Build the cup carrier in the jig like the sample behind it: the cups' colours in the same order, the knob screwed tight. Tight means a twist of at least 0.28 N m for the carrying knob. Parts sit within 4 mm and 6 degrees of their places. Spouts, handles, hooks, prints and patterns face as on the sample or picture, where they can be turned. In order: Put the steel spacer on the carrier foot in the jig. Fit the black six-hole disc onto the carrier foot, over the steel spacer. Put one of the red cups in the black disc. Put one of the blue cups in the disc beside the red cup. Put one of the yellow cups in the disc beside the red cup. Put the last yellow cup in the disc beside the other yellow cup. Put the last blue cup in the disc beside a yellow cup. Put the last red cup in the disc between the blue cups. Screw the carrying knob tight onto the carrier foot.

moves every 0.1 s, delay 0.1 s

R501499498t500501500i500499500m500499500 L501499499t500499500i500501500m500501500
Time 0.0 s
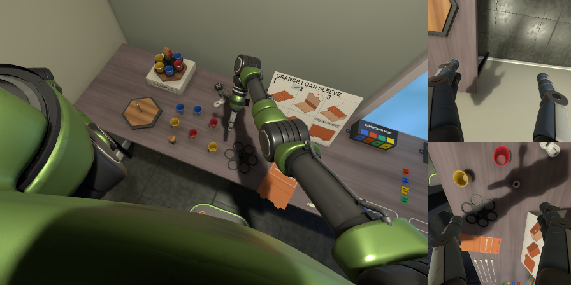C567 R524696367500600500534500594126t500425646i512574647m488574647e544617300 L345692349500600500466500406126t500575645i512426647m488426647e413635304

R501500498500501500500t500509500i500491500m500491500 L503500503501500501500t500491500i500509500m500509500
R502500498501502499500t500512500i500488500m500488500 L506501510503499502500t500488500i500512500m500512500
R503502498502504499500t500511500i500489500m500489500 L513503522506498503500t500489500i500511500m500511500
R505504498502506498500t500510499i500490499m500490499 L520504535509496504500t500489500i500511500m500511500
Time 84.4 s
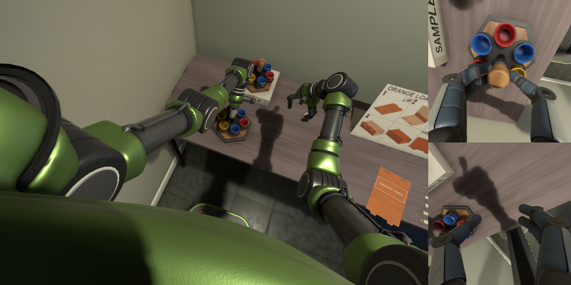C567 R590688367502600499570498428063t500460645i512540647m488539647e572640273 L524712381502600506473506404027t500523646i512479646m488478646e488622326

hold
hold
hold
hold
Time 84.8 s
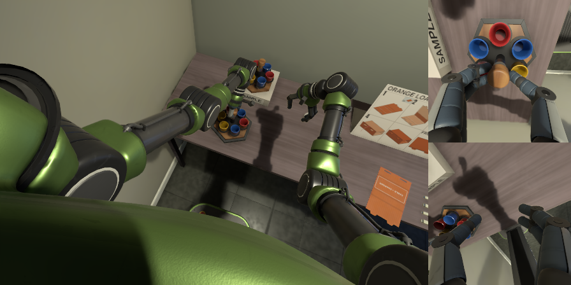C567 R590688366502600499570498428063t500460645i512540647m488539647e572640273 L524712381503600504456505410027t500522646i512479646m488478646e489620326

L499500499501510500500
L498500499501522500500
L498500499501540500500
L498500500501555500500
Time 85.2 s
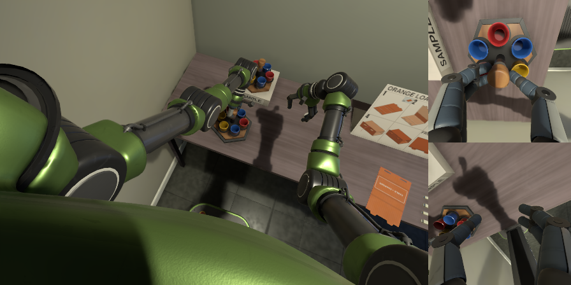C567 R590688366502600499570498428063t500460645i512540647m488539647e572640273 L524712381503600504452505413027t500522646i512479646m488478646e489620326

L499500500500565500500
L499500501500570500500
L499500501500572501500
L500500501501573501500
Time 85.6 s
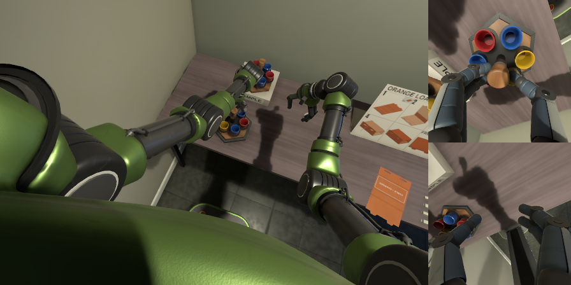C567 R590688366502600499570498428063t500460645i512540647m488539647e572640273 L524712381506600501408506462027t500523646i512479646m488478646e490625320

L500500500501573501500
L500500500501573501500
L501500500501573500500
L501500500501573500500
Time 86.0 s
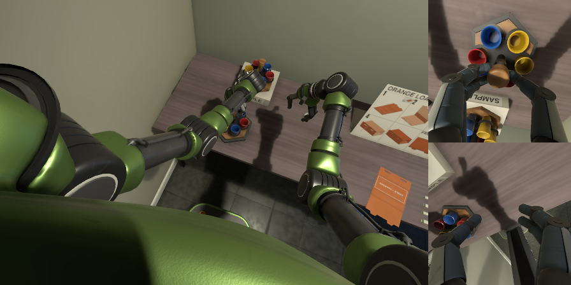C567 R590688367502600499570498428063t500460645i512540647m488539647e572640273 L524712382506600497408506538027t500523646i512479646m488478646e486635310

L502500499501573500500
L502500499502573500500
L502500499502573500500
L502500499502571499500
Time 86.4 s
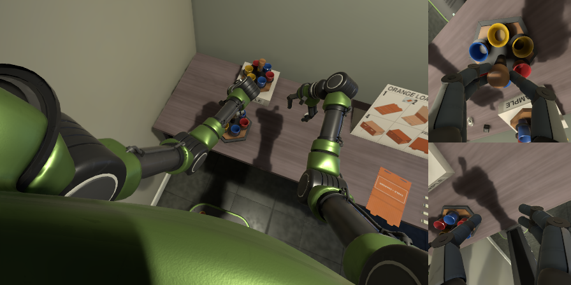C567 R590688366502600499570498428063t500460645i512540647m488539647e572640273 L524712382502600493463507593027t500523646i512479646m488478646e479642300

L502500499502560499500
L501500499502545499500
L501500499501528499500
hold
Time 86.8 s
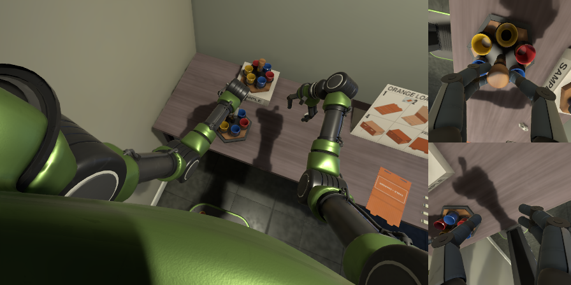C567 R590688366502600499570498428063t500460645i512540647m488539647e572640273 L524712382497600495529506595027t500522646i512478646m488478646e473646296

hold
hold
hold
hold
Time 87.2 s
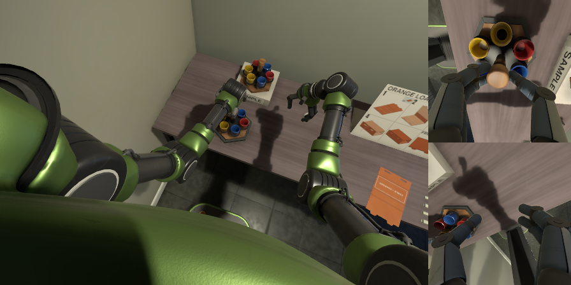C567 R590688366502600499570498428063t500460645i512540647m488539647e572640273 L524712382497600495541505591027t500522646i512478646m488477646e472646296

L500500498500498500500t500493498i500504500m500505499
L500500498500495500500t500498500i500501500m500502500
L500500498499487500500t500501500i500499500m500499500
L500500498498477500500t500502500i500498500m500498500
L499500499497460500500t500503500i500497500m500497500
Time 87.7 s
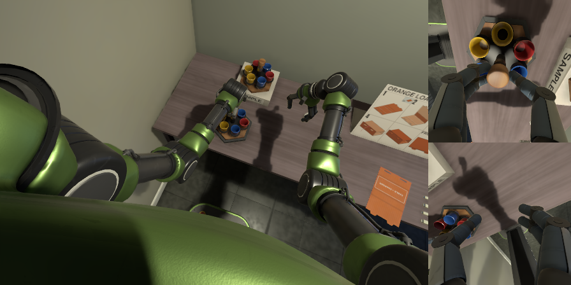C567 R590688366502600499570498428063t500460645i512540647m488539647e572640273 L524712382497600495537506593029t500523646i512477646m488476646e472646296

L498499499496445500500t500504500i500496500m500495500
L498498500496434500500t500506499i500496500m500496500
L498497501496429499500t500506499
L497498501497427499500t500503499i500498500
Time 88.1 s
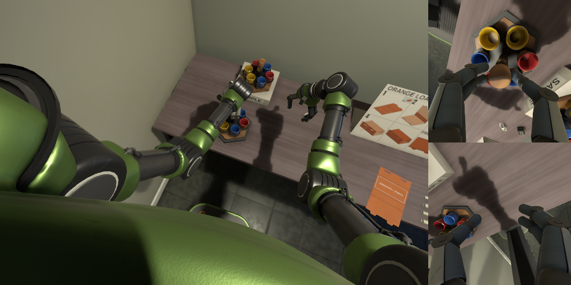C567 R590688366502600499570498428063t500460645i512540647m488539647e572640273 L524712381502599489486511598038t500528646i512473646m488472646e476644299

L497498500497426498500t500501500
L497498499497426497500t500499500
L497498499498426496500
L498498498499427496500t500499500
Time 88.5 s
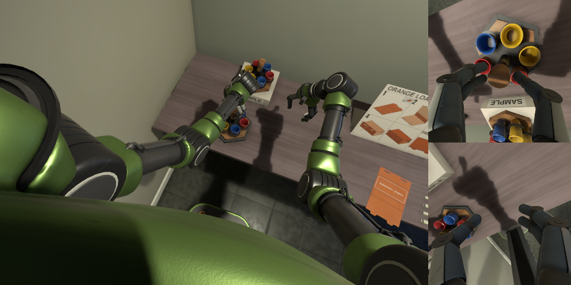C567 R590688366502600499570498428063t500460645i512540647m488539647e572640273 L524712381513599491420516558043t500531645i512472646m488471646e481639306

L498498497499427497500
L498498497500427498500
L498498497500427499500
L499498497500427500500
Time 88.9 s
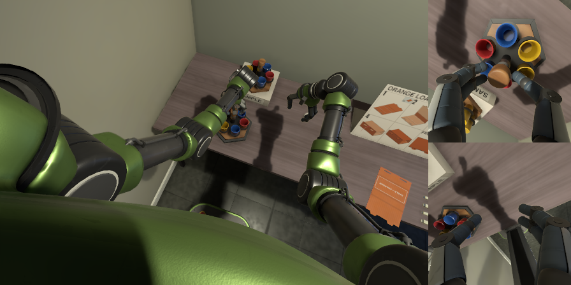C567 R590688366502600499570498428063t500460645i512540647m488539647e572640273 L524712381520598504404521482042t500530645i512471646m488471646e483635311

L499499497499427500500
L500499497499427500500
L500499498499427500500
L501499498499427500500
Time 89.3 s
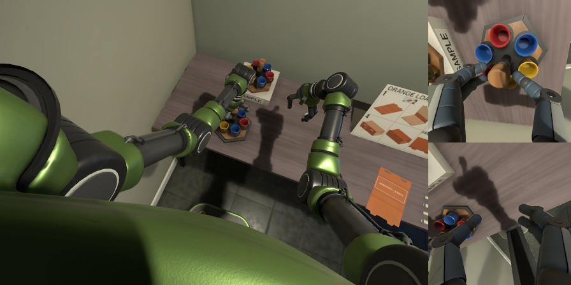C567 R590688366502600499570498428063t500460645i512540647m488539647e572640273 L524712381512598518446521418042t500530645i512471646m488471646e482634313

L501499498499426500500
L501499498499426500500
L500499499499426500500
L500499498499426499500
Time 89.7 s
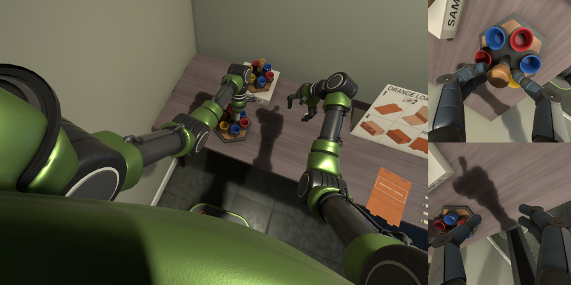C567 R590688366502600499570498428063t500460645i512540647m488539647e572640273 L525711381495598521522521405042t500530645i512471646m488471646e480635313

L501499499500427499500
L501499499500427499500
L501499500500427499500
L501499500500427499500
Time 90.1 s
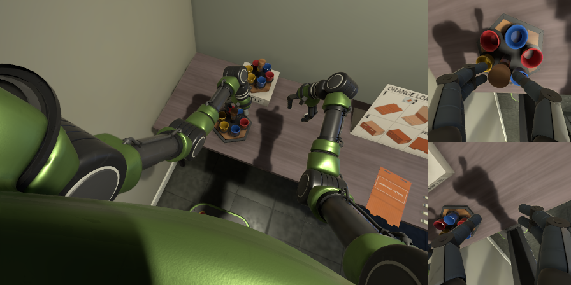C567 R590688366502600499570498428063t500460645i512540647m488539647e572640273 L524712381481598511584521450042t500530645i512471646m488471646e478638310

L500499500500427499500
L500499501501427499500
L500499501501429499500
L500499501501440499500
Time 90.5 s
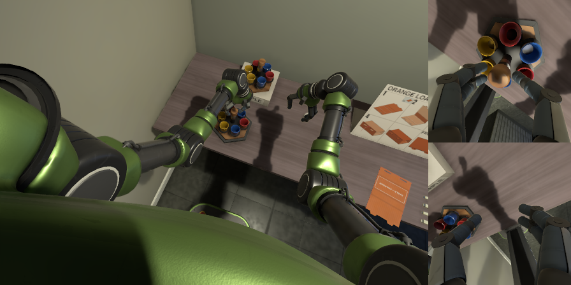C567 R590688366502600499570498428063t500460645i512540647m488539647e572640273 L524712381479598494594522526042t500530645i512471646m488471646e476641306

L501499500501455499500
L500499500501472499500
L500499499
hold
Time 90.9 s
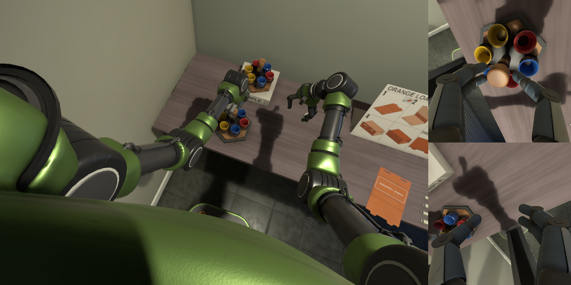C567 R590688366502600499570498428063t500460645i512540647m488539647e572640273 L525711382486598485566521572042t500530645i512471646m488471646e476642304

hold
hold
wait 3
L499499499500501500500t500495500i500505500m500505500
L499499499500502500500
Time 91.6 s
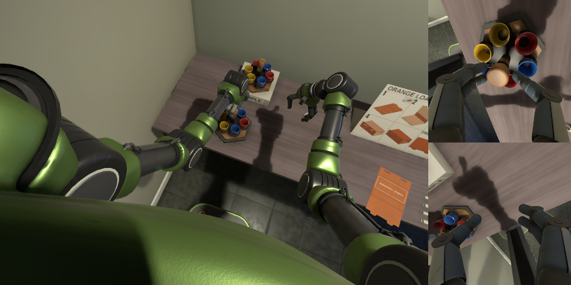C567 R590688366502600499570498428063t500460645i512540647m488539647e572640273 L525711382487598484562520576042t500530645i512471646m488471646e476642303

L499499499500503500500t500495500
L499499499500503500500t500495500i500505500m500505500
L499499499500503500500t500495500i500504500m500504500
L500499499500503500500t500501500i500505500m500505500
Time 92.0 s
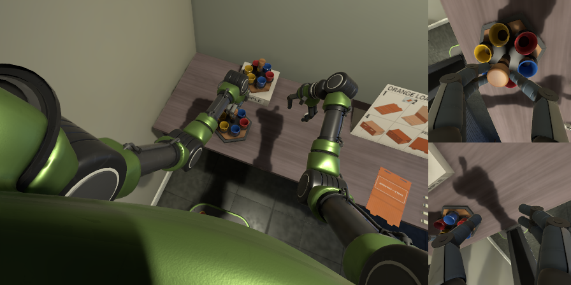C567 R590688366502600499570498428063t500460645i512540647m488539647e572640273 L525711382487598485564520574032t500525645i512476646m488476646e476642304

L500499499500504500500t500498499i500501499m500501499
L500500499500507500500t500494498i500503499m500503499
L500500499500514500500t500490497i500505498m500505498
L500499498500524500500i500506498
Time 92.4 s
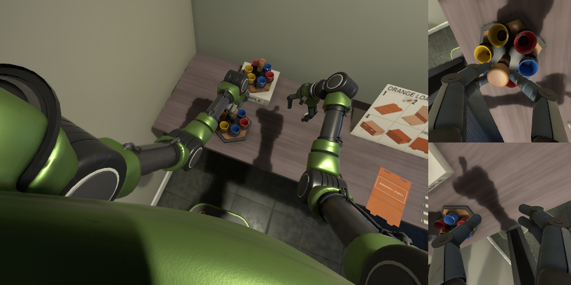C567 R590688366502600499570498428063t500460645i512540647m488539647e572640273 L525711382486598485567520571030t500525645i512477646m488477646e476642304

L500499497500540500500m500506498
L500499497500554500500
L500499497500565500500
L500499496500570500500
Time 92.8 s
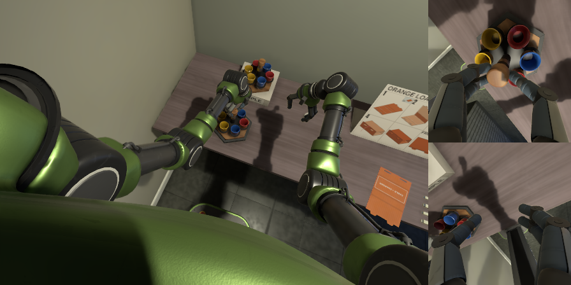C567 R590688366502600499570498428063t500460645i512540647m488539647e572640273 L524712381481598491588521542028t500523645i512478646m488478646e476641305

L499499497500572499500
L499499497499572499500
L499499497499573499500
L498499497499573500500
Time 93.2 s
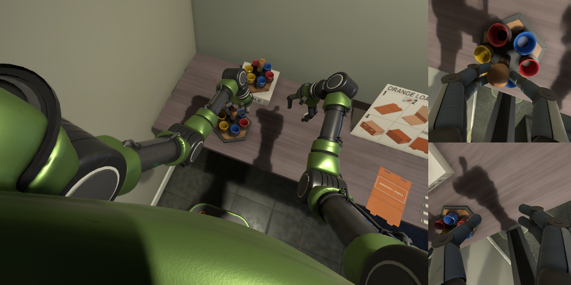C567 R590688366502600499570498428063t500460645i512540647m488539647e572640273 L524712381480598507592521469028t500523645i512478646m488478646e477639308

L498499498499573500500
L498499498499573500500
L498499499499573500500
L497499499499573500500
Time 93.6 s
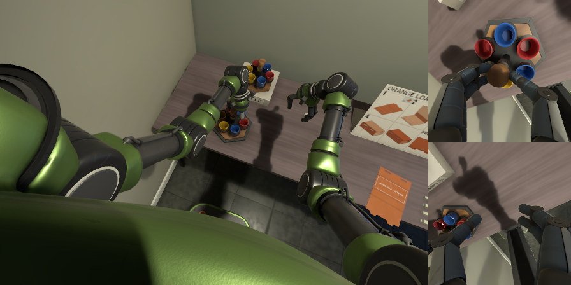C567 R590688366502600499570498428063t500460645i512540647m488539647e572640273 L524712381491598519542521412028t500523645i512478646m488478646e479636312

L497499499500572501500
L497499499500572501500
L498499500500573501500
L498499501500573501500
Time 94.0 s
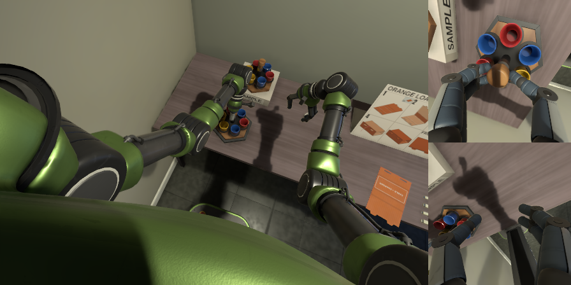C567 R590688366502600499570498428063t500460645i512540647m488539647e572640273 L524712381508598520466521408028t500523645i512478646m488478646e482634313

L498499501500573501500
L498499501501573501500
L499499501501573501500
L500499501501573501500
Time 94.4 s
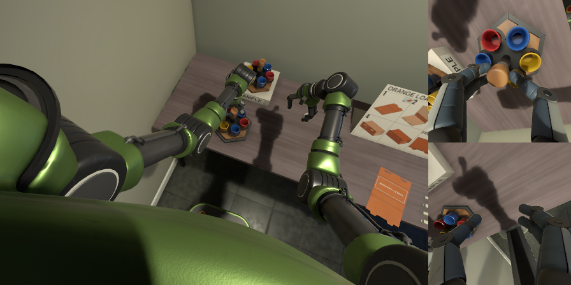C567 R590688366502600499570498428063t500460645i512540647m488539647e572640273 L524712381520598508411522460028t500524645i512478646m488478646e483635312

L500499501501573501500
L501499501502574501500
L501499501502574500500
L501499501502574500500
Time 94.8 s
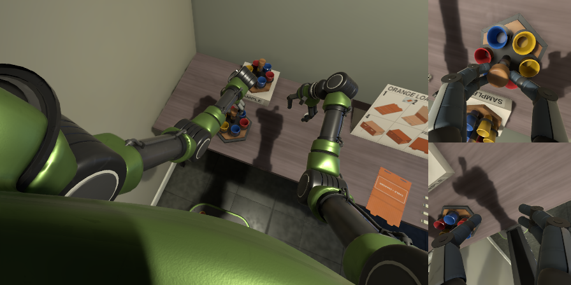C567 R590688366502600499570498428063t500460645i512540647m488539647e572640273 L524712381520598491409522535028t500524645i512478646m488478646e482637309

L502499501502573500500
L502499501502573500500
L502499500502573500500
L502499499501571499500
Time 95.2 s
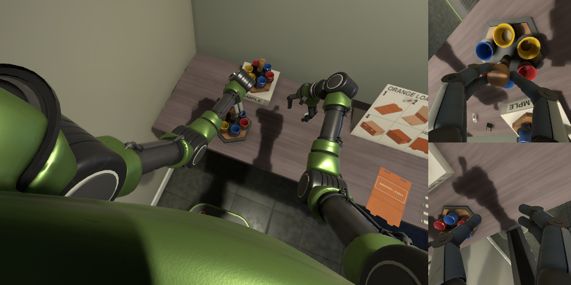C567 R590688366502600499570498428063t500460645i512540647m488539647e572640272 L524712381508598479463522590028t500524645i512479646m488478646e479640305

L502499499501559499500
L502499500502545499500
L501499500501527499500
L501499500501514499500
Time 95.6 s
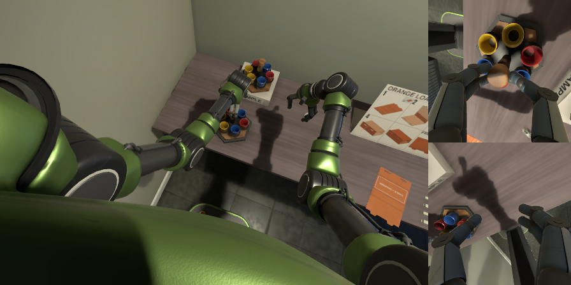C567 R590688366502600499570498428063t500460645i512540647m488539647e572640272 L524712381494598479523522595028t500524645i512479646m488478646e477641303

hold
hold
L500499499
hold
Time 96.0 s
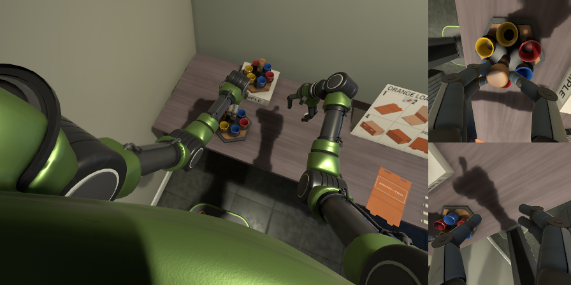C567 R590688366502600499570498428063t500460645i512540647m488539647e572640273 L524712382492598481539521590028t500523645i512478646m488478646e476642304

Lt500494499i500505499m500505499
L500499499500498500500t500498500i500502500m500502500
L500499499500495500500t500501500i500499500m500499500
L499499499500487500500t500502500i500498500m500498500
L499499499500477500500t500503500i500497500m500497500
L498499499500460500500t500504500i500496500m500496500
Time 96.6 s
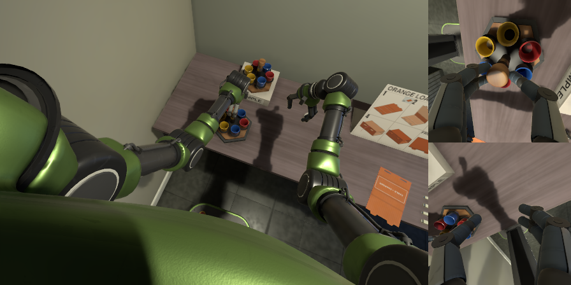C567 R590688366502600499570498428063t500460645i512540647m488539647e572640273 L524712382492598481536521591031t500524645i512477646m488476646e476642303

L497499499500445500500i500497500m500497500
L497500499500435500500
L497499499501430500500t500502500i500498500m500499500
L497499500501428501500m500499500
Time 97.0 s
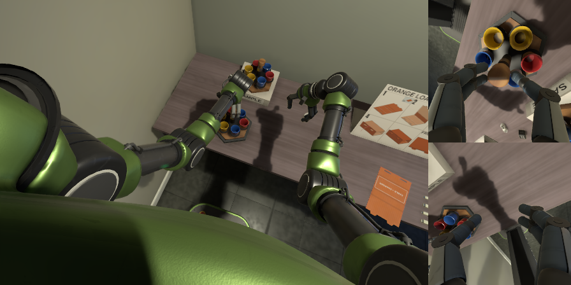C567 R590688366502600499570498428063t500460645i512540647m488539647e572640273 L524712381504598479485522596039t500528645i512473646m488472646e478641304

L497499500501427501500
L498499499501426501500m500499500
L498499498501426501500
L498499498500427501500
